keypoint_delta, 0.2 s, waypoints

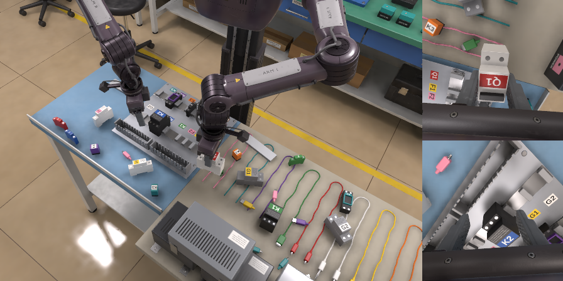R -204 897 785, 9 100 1, -15 0 99, 67. L 36 868 592, 0 100 0, -39 0 -92, 36. Base. Camera 1813, 3 80 60, 100 -4 0

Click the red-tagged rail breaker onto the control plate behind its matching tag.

R447504492516499507491499501 L489503528520499532480499469 B500500500
